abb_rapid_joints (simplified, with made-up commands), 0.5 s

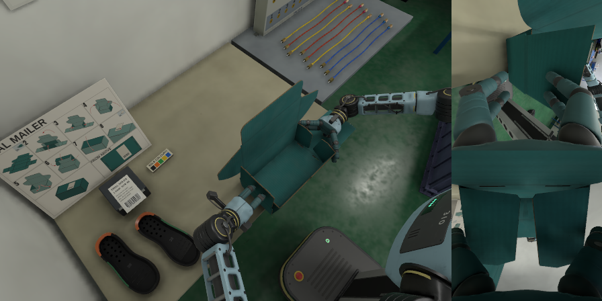R joints 44 53 -75 79 -17 62 -26, 457 -122 878, 1 99 -13, -100 1 0, 112, tips 18 -94 113, 19 95 113, -19 94 113, -19 -98 109. L joints 97 76 -110 106 -48 55 -78, 451 217 960, 8 -71 -70, -2 -71 71, 58, tips 19 37 131, 19 -37 131, -19 -37 131, -19 37 131. Torso joints 691. Base. Camera 325 432 1722, 35 -33 -88, -70 -72 -1
T_ROB_R: MoveAbsJ [44.3,53.5,-74.8,78.8,-16.6,61.8,-26.4], v10, fine, tool0;
T_ROB_R: g_MoveTo 111.7;
T_ROB_R: Set_thumb [18.4,-94.4,112.9];
T_ROB_R: Set_index [18.6,94.7,112.6];
T_ROB_R: Set_middle [-18.6,94.1,113.0];
T_ROB_R: Set_ring [-18.6,-98.0,109.2];
T_ROB_L: MoveAbsJ [97.5,76.1,-109.8,106.2,-48.0,55.4,-77.8], v10, fine, tool0;
T_ROB_L: g_MoveTo 58.1;
T_ROB_L: Set_thumb [18.7,37.4,131.1];
T_ROB_L: Set_index [18.6,-36.9,131.3];
T_ROB_L: Set_middle [-18.6,-36.9,131.1];
T_ROB_L: Set_ring [-18.6,37.4,131.1];
Set_torso [691.1];
Set_base [0.0,0.0,0.0];

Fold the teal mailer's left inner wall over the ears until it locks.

T_ROB_R: MoveAbsJ [42.2,50.6,-73.7,74.4,-13.8,66.1,-29.7], v40, fine, tool0;
T_ROB_R: Set_thumb [18.6,-93.6,113.6];
T_ROB_R: Set_index [18.6,94.4,112.9];
T_ROB_R: Set_middle [-18.6,94.5,112.7];
T_ROB_R: Set_ring [-18.6,-93.0,113.1];
T_ROB_L: MoveAbsJ [97.7,68.8,-111.2,109.9,-54.4,49.0,-67.3], v150, fine, tool0;
T_ROB_L: g_MoveTo 59.8;
T_ROB_L: Set_thumb [18.7,37.1,131.1];
T_ROB_L: Set_index [18.6,-38.1,131.3];
T_ROB_L: Set_middle [-18.6,-38.1,131.1];
T_ROB_L: Set_ring [-18.6,41.0,131.1];
Set_torso [690.2];
